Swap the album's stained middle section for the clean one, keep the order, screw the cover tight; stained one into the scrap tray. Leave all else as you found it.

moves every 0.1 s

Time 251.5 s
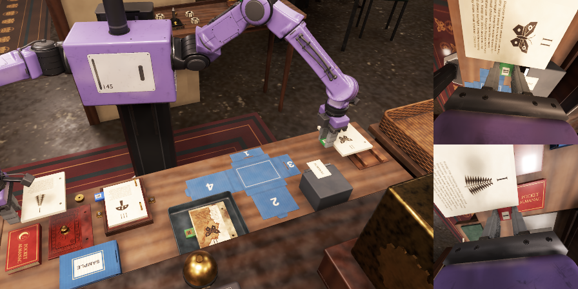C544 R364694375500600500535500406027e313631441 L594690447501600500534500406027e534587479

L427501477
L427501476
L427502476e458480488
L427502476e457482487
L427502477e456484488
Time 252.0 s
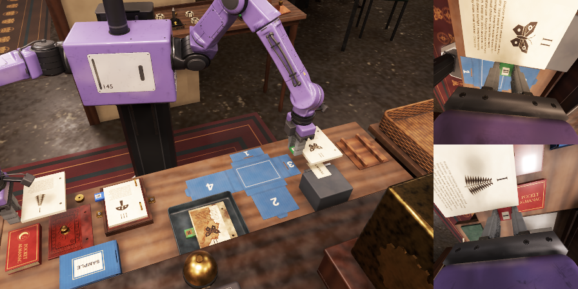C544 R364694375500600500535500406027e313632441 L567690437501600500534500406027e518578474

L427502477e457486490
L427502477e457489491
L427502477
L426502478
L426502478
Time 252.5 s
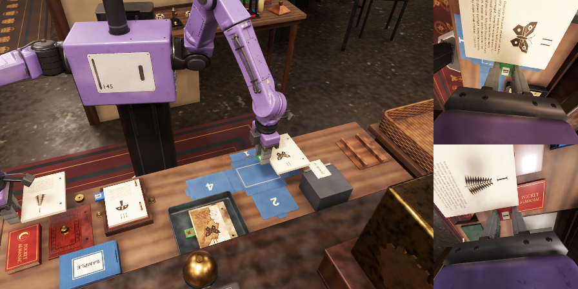C544 R364694375500600500535500406027e313632441 L539691427501600500534500406027e502574470

L426502479
L426503479e457498496
L426503479e456500496
L426504480e460501497
L425504481e463503499
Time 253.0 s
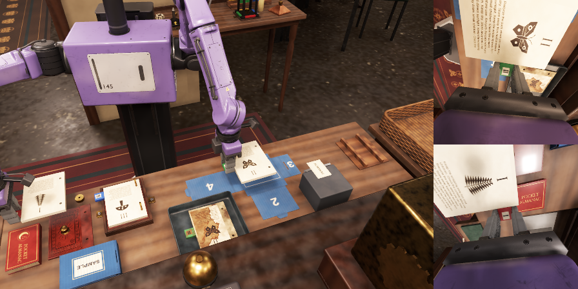C544 R364694375500600500535500406027e313631441 L511691418501600500534500406027e485574467

L425504481e464504500
L425504482e468505500
L425504482e477505498
L424504483e487505496
L424504483e493506493
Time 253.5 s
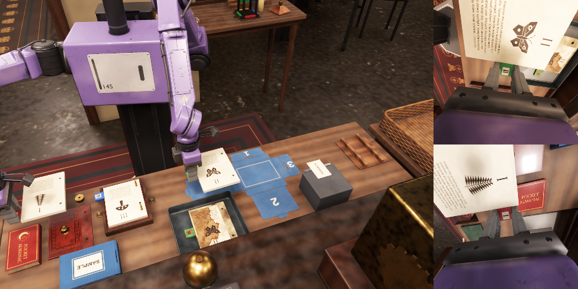C544 R364694375500600500535500406027e313632441 L482692411501600500534500406027e474576466

L424503483e495508489
L424503483e495510486
L424503483e495513483
L424503483e494516480
L425503483e493520477
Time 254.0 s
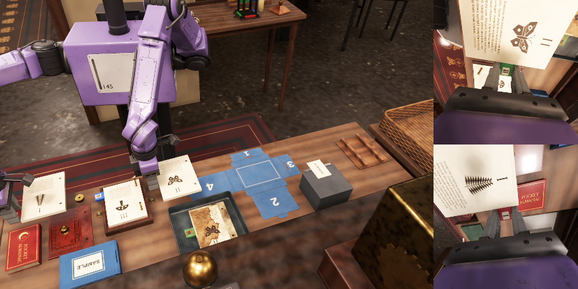C544 R364694375500600500535500406027e313632441 L453693404501600500534500406027e471580460

L425503483e492523475
L426503483e491527473
L429503484e490530473
L434503485e491533474
L447506488e492531477
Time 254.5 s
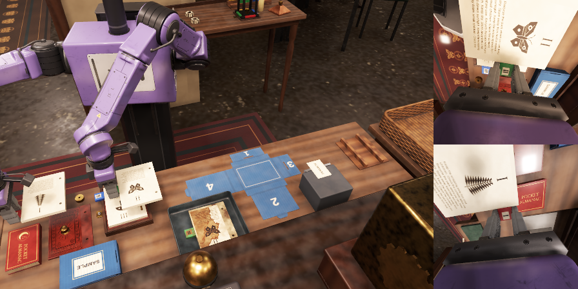C544 R364694375500600500535500406027e313631441 L425694397501600500534500406027e467591450

L461509491e494528481
L477513495e497521485
L488515497e500516489
L495512499
hold
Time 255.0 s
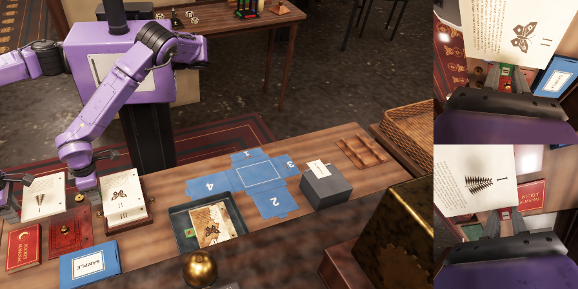C544 R364694375500600500535500406027e313632441 L415699394500600500534500406027e466600443

hold
hold
hold
L501502500
L501504500
L501507500e502503497
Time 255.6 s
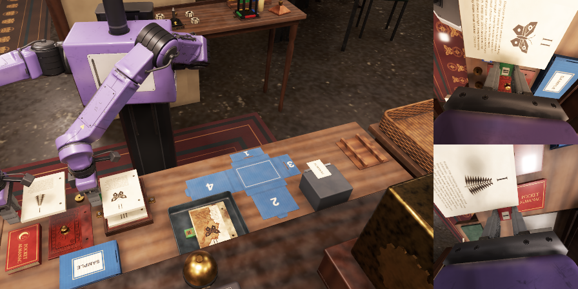C544 R364694375500600500535500406027e313632441 L415700394500600500534500406027e466601443

L501508500e503505496
L500508501e504505495
L500509501e503505496
L500508501e503505496
L501509500
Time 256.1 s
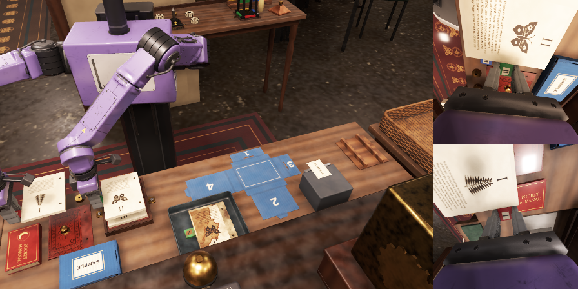C544 R364694375500600500535500406027e313632441 L415703394500600500534500406027e467603441

L500509500
L501509500
L500508500e503505496
L500508501e504505496
L500508501e504506495
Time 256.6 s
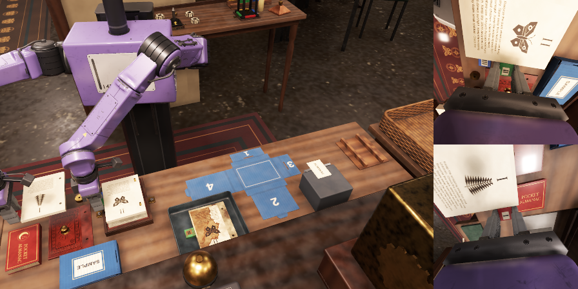C544 R364694375500600500535500406027e313631441 L415706394500600500534500406027e468606440

L501508500e503505497
L500508500
L500509500
L500508501
L500506501
